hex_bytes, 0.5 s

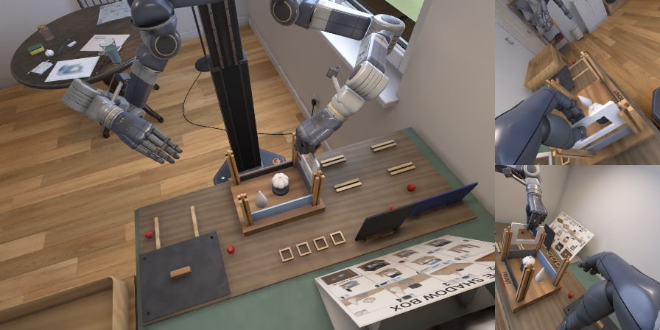R -290 552 481, 41 91 -2, 73 -34 -60, 96, tips 15 -12 123, 21 106 124, 4 106 125, -13 107 122, -28 104 102. L 99 624 501, -4 100 1, 96 4 28, 0, tips 15 -39 124, 24 -54 125, 7 -54 125, -10 -42 56, -22 -41 51. Base. Camera 1708, -10 80 59, 99 12 0

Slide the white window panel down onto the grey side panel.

80080080080080080000080080080080080080080080080080080080080080080080280E9A9800800800FED80C80B8008008008008008008008067F27F8800800800800800800
